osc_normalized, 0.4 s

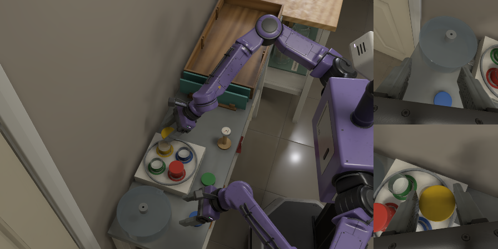R 657 -82 134, 65 20 -74, 30 -95 0, 54. L 554 245 188, 73 0 -68, -1 -100 0, 73. Camera 490 764 1395, 6 -57 -82, -100 -10 -1

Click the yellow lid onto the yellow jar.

[0.060, 0.070, -0.126, -0.007, 0.022, 0.001, 0.07, 0.000, 0.000, 0.000, 0.000, 0.000, 0.000, -0.55]
